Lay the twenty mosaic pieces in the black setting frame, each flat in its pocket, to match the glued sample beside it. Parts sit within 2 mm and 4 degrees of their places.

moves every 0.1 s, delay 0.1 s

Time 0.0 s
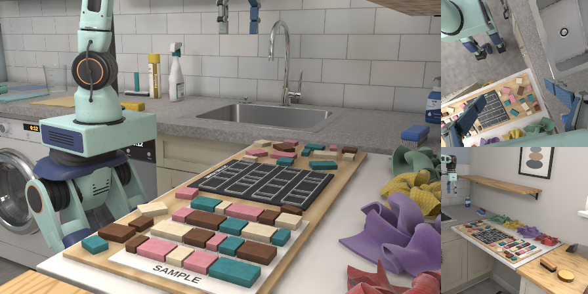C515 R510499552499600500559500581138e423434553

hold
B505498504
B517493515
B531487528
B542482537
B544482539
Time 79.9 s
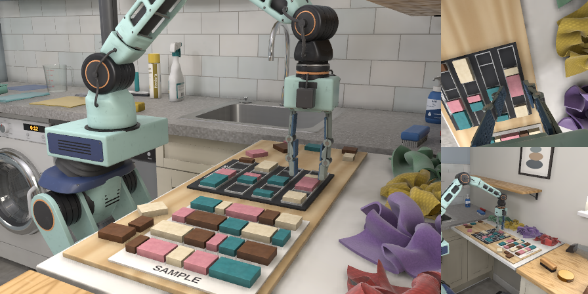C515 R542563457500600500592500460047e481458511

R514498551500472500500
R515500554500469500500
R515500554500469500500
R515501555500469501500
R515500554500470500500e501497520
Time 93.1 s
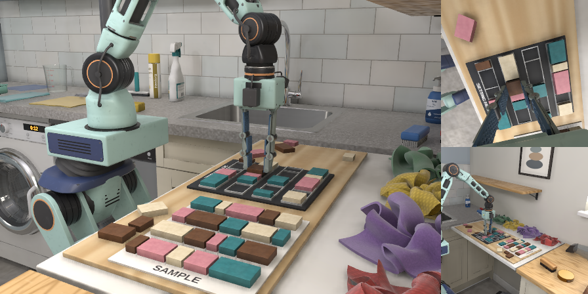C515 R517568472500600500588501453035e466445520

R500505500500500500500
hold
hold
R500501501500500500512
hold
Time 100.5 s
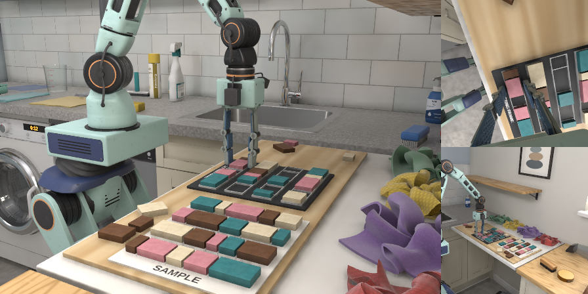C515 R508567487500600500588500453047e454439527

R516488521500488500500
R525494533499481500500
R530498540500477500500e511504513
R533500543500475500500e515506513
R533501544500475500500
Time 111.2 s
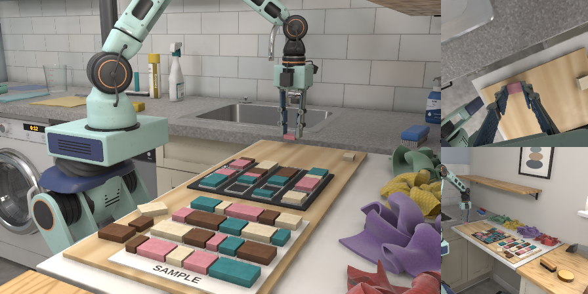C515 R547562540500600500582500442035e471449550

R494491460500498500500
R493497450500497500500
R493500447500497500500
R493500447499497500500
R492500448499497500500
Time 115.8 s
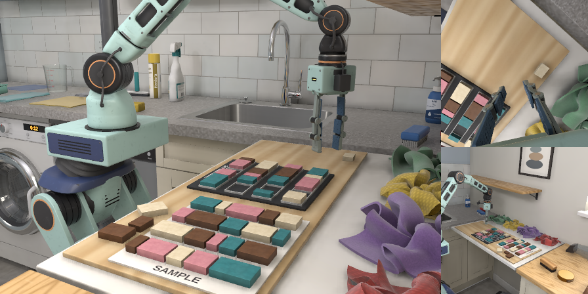C515 R564562498500600500586500550047e488461523

R528501519500469499500
R525503517500472499500
R521507514500477500500
R514509509500485500500
R507509505501491499500
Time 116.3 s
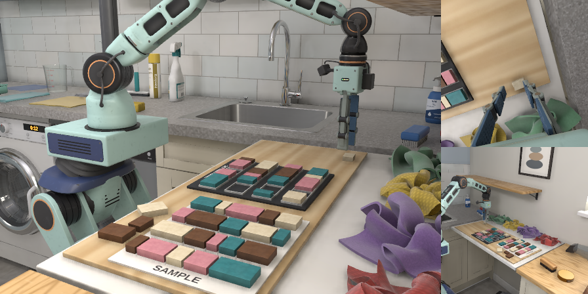C515 R578564507499600500550501586047e495470523

R503506502
hold
R500500500500500500500
hold
hold
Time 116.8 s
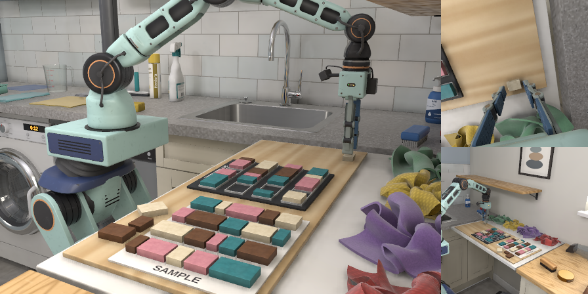C515 R579566508500600500545500589047e496471522

hold
R500505500
R500509500
R500510500
R500508500
R499505500
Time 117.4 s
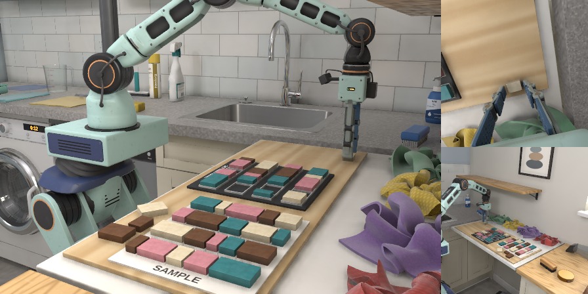C515 R579570508500600500545500589047e497472522

hold
hold
hold
R501500500499500500483
hold
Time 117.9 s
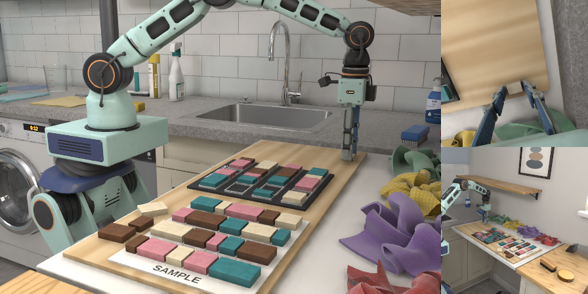C515 R579570508500600500545500589039e497472523

R500500500
hold
hold
R500500500500500500493
R500498500500500500504
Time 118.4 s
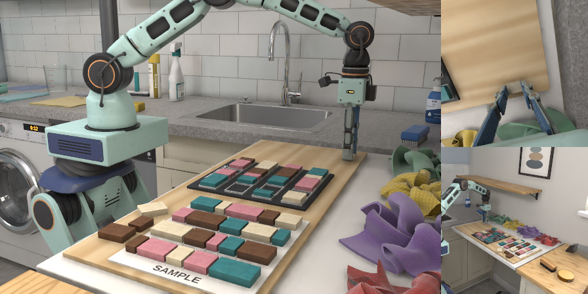C515 R579570508500600500545500589035e497472523

R500489500
R498479499500501500500
R487478495501507500500
R474484490501515500500
R461491485500524500500
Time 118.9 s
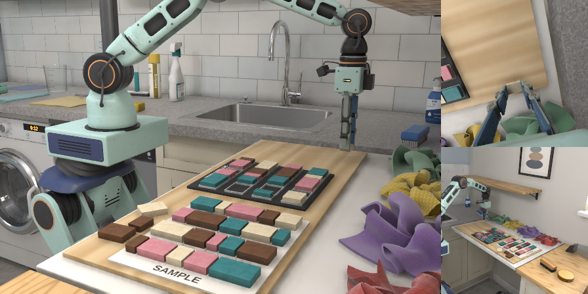C515 R573562505500600500555500583035e491465523

R452496482500529501500
R447499480500532501500
R447500480500533501500
R447500480500532501500
R447500480500532501500
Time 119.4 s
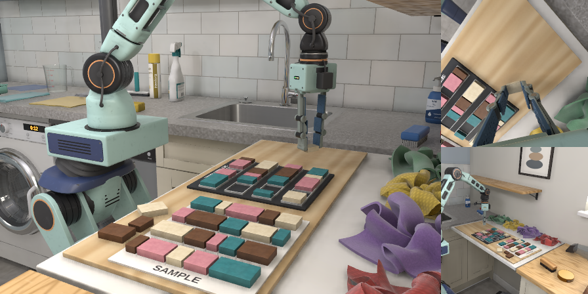C515 R542561494501600500595500532035e473449524

R447500480500532501500
R446500480501532501500
R447500480501532501500
R449500480500531501500
R454503483500528501500
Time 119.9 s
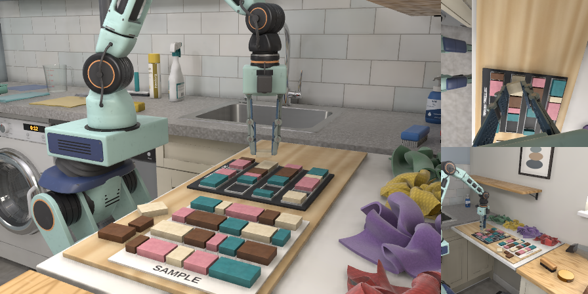C515 R516561483501600500597499477035e457440525

R462507486500523501500
R474509490500516501500
R485509494500509501500
R494506497
hold
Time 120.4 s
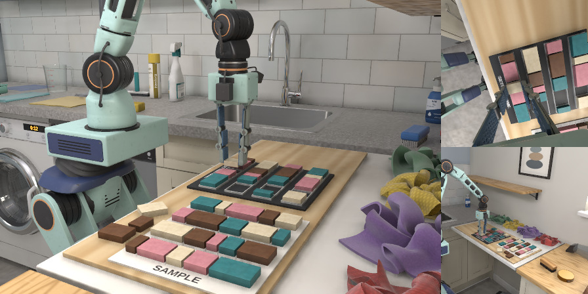C515 R504565479500600501588500452035e453439524

R500500500499500500500
hold
hold
R501503500
R500507499
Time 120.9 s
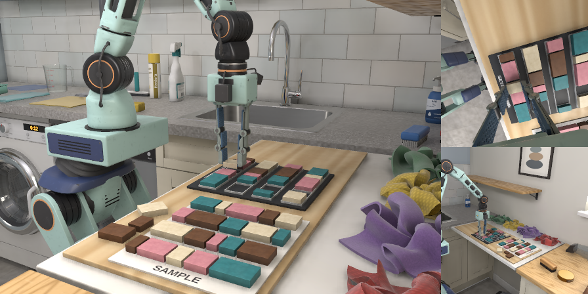C515 R504566479500600500588500452035e454439524

R500509499
R500508500
hold
R500501500
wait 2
R500501500500499500512
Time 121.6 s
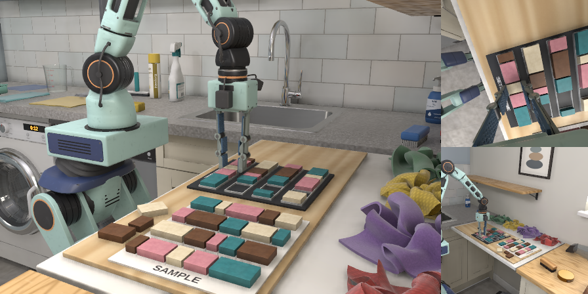C515 R504569478500600500588500452035e456440523

hold
hold
hold
hold
hold
R500491500
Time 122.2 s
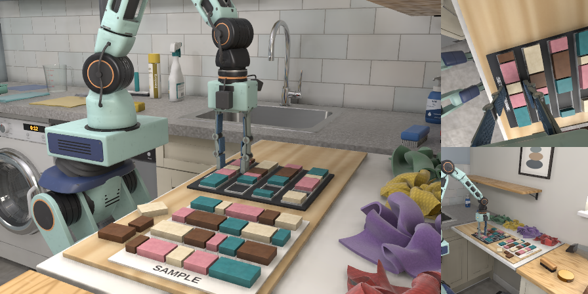C515 R504569479500600500588500453047e456440523

R498483498500502500500
R491483488500507500500
R483489475500514500500
R474495461501522500500
R467498451501529500500
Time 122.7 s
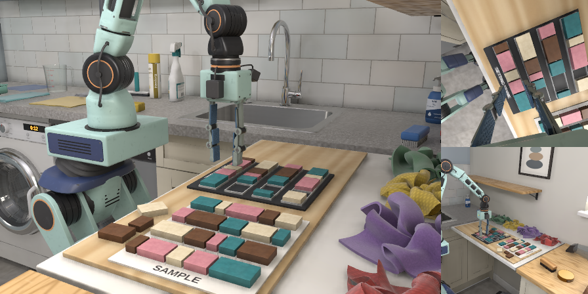C515 R497562468500600500577500436047e452438521

R464500449500530500500e510506485
R464500447499531500500
R464500449500530500500
R463500448500531500500
R463501447499531501500
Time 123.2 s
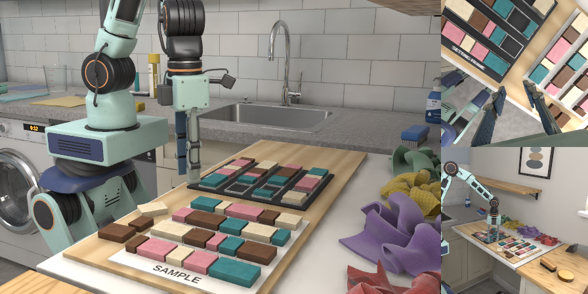C515 R475562437500600501522501402047e458443510

R463500447499531501500
R465500448499530500500
R465501449499529500500
R468504455499526500500
R474507463499522500500
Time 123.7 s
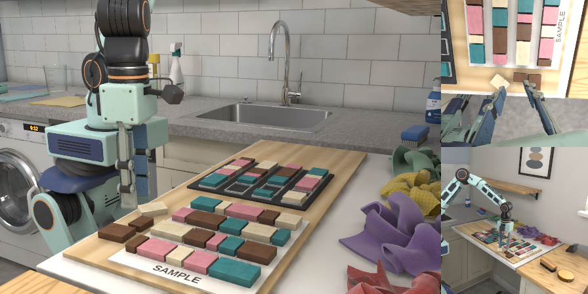C515 R457563410500600501469501405047e463454490

R482508475499515500500
R490509486499508500500
R496506494
hold
hold
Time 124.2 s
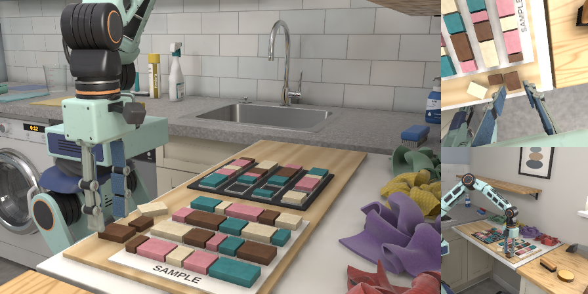C515 R453566404500600500458500409047e463460483

hold
hold
R501504501500501500500
R501509502
R501510501
R500508500
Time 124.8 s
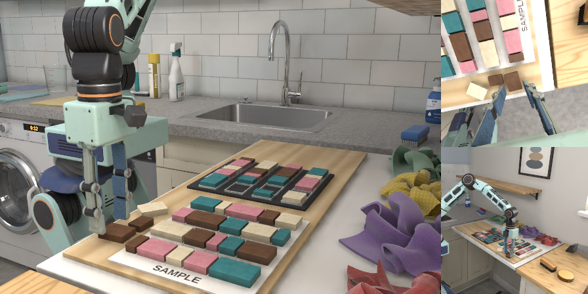C515 R453569405500600500458500409047e464460483

R500505500
hold
hold
hold
R500500500500500501483
hold
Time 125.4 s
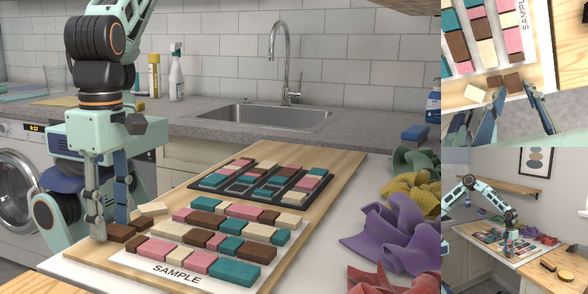C515 R453570405500600500458500409047e464461482

hold
hold
hold
R500500500500500499493
R500494500500500499504
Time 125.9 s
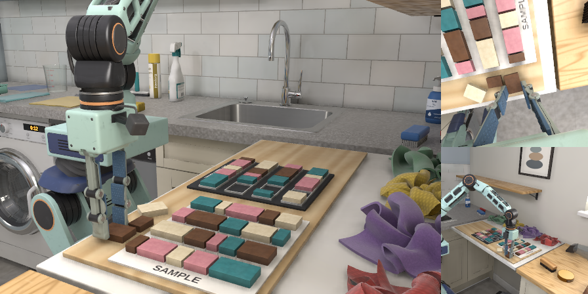C515 R453570405500600500458500409035e464461482

R500483500500500500500
R505477505500495500500
R515479513500487500500
R527486523500478501500
R537494531500470501500
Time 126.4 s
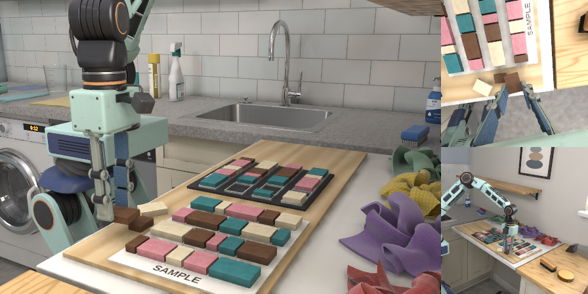C515 R457561408500600500470500404035e463454490

R542499535500465500500
R543500536501465500500
R543500537501465500500
R544500538501464500500
R543500537501464500500
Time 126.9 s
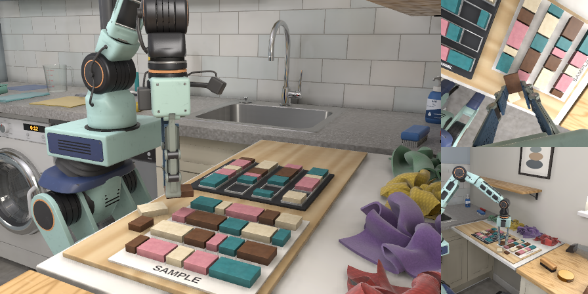C515 R483561430500600500541500409035e462447504

R544500536500464500500
R541502534500466500500
R536504530501471500500
R527508522501478499500
R517510514500486499500
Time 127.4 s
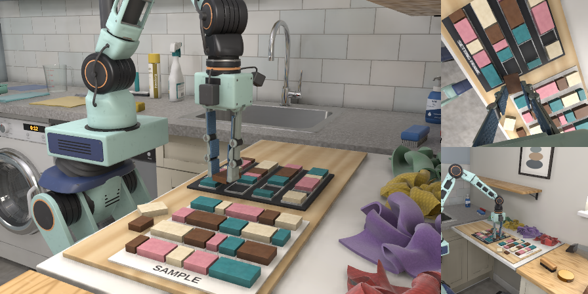C515 R503563447499600500585500447035e464446511

R508508507500493499500
hold
hold
hold
R500500501
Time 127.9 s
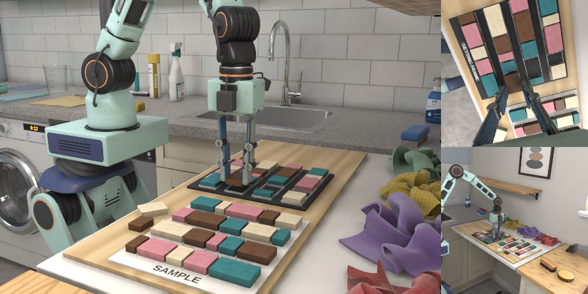C515 R505565449500600500588500452035e464446510

hold
hold
hold
R500504500501499500500
R500509500
R500510499
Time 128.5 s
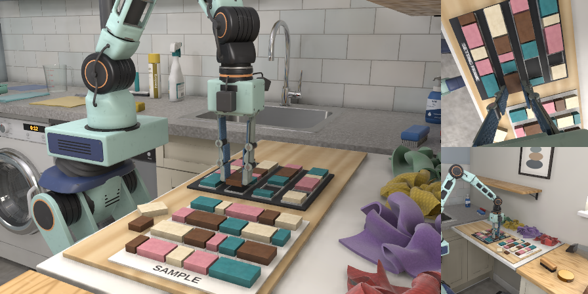C515 R505566449500600500588500453035e465447510

R500508500
R500504500
hold
hold
R500501500501500500512
hold
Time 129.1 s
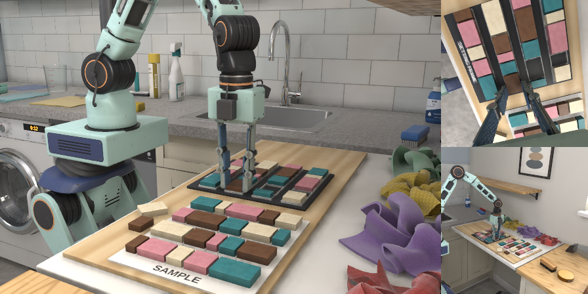C515 R505569449500600501588500453035e466448509

hold
hold
hold
hold
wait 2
R500491500
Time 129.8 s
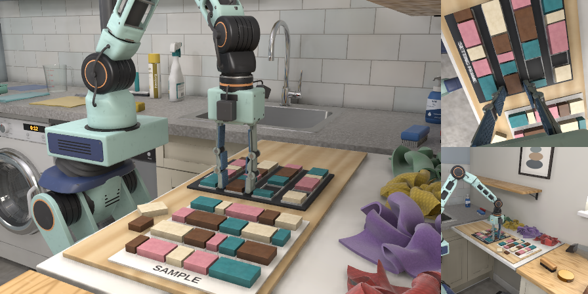C515 R505569449500600501588500453047e466448509

R498483499500501500500
R488483493500506500500
R476488485500512500500
R462494477500518500500
R452498472500523500500
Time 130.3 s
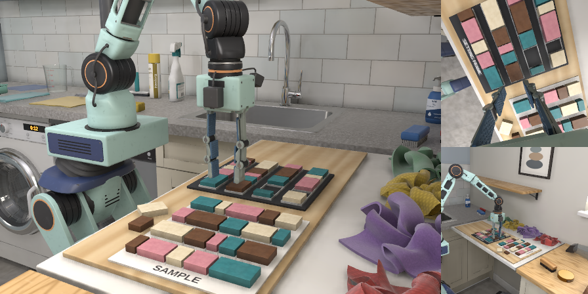C515 R495562443501600501579500439047e461445509

R448500470500526501500
R450501471500525501500
R456504474499522501500
R463507478499518501500
R475509485500512500500
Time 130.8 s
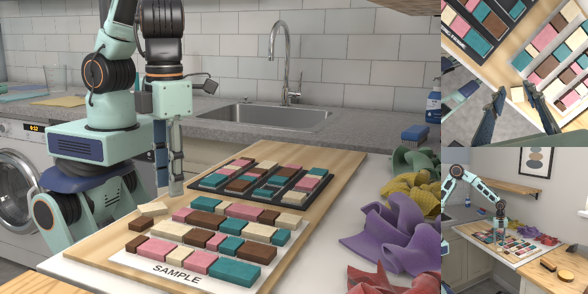C515 R470564428500600500546500411047e458446501

R485509491500507500500
R493506496499503501500
hold
hold
R501499500500500500500
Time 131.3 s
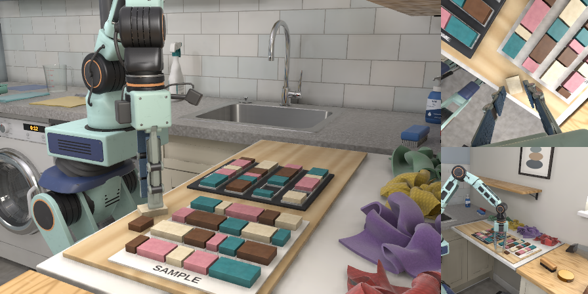C515 R466566426500600500540500408047e458448499

hold
R500500500
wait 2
R500505501
R500509501
R500510500
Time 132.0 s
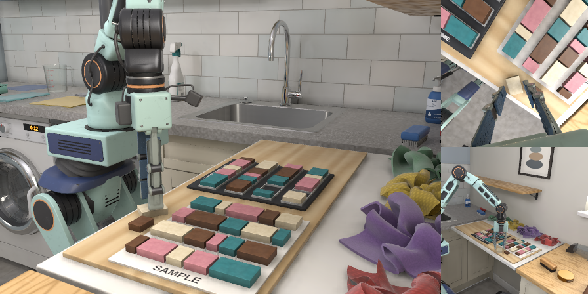C515 R466568426500600500540500408047e459448498

R500508500
hold
R500501500
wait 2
R500500500500500500483
hold
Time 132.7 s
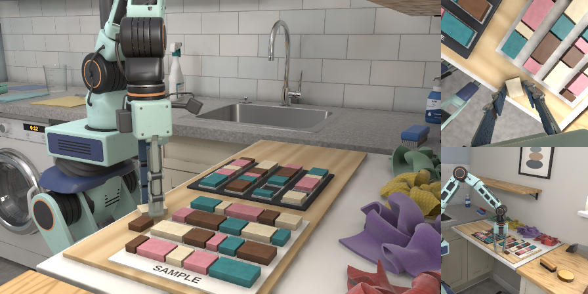C515 R466570426500600500540500408047e460449497

hold
hold
hold
hold
R500494500500500500493
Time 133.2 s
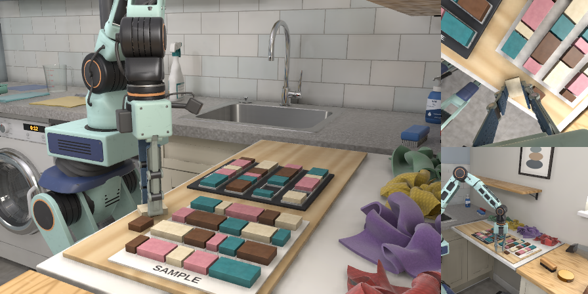C515 R466570426500600500540500408035e460449497

R500484500500500500504
R507478503500498500500
R520479508500493500500
R536486514500488500500
R549494519500484500500
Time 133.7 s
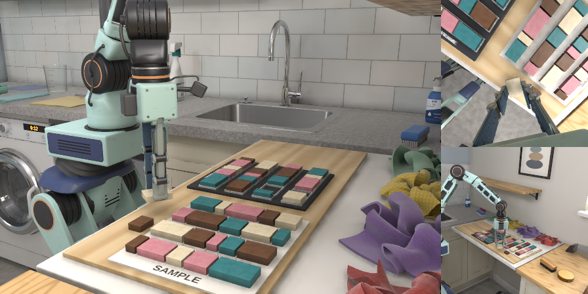C515 R474561429500600500549500413035e458446503

R556499523500481500500
R558500524500480500500
R557500523500481500500
R558500523501481499500
R555502522501481499500
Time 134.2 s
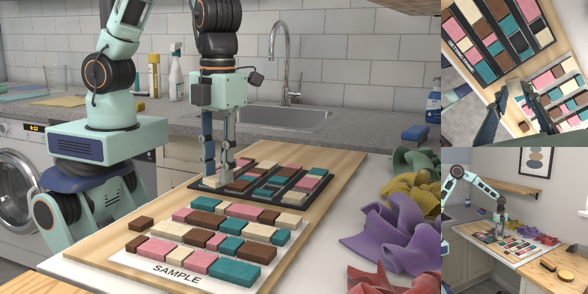C515 R502561441499600500574500433035e466448508

R546505519500484499500
R534508514500489499500
R522509509500493499500
R511508504500496499500
R504503501
